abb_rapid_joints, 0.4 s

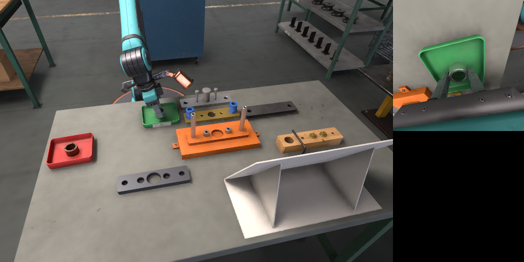R joints -16 -9 121 16 69 -97, 503 184 31, -8 25 -97, -96 -29 0, 41. Camera 1274 381 668, -72 -5 -69, -8 100 1
MoveAbsJ [-15.6,-9.1,121.4,16.2,68.9,-97.1], vmax, fine, tool0;
g_MoveTo 41.3;

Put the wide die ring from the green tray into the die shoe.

MoveAbsJ [-18.4,-8.1,115.4,15.8,73.0,-93.0], vmax, fine, tool0;
g_MoveTo 31.3;
